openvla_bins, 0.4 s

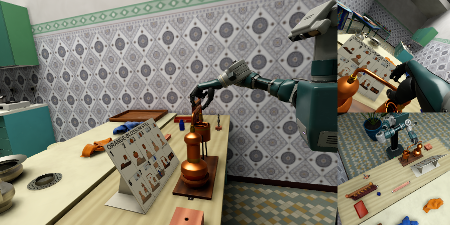R 134 -32 854, -30 90 32, -90 -38 23, 28, tips 15 25 124, 24 68 125, 6 68 125, -10 40 66, -22 39 59. Base. Camera 502, -7 -97 -22

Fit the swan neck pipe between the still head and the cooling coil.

127 128 128 128 128 128 50 128 131 128 127 124 128 128 124 128 128 128 128 128 128 128 128 128 128
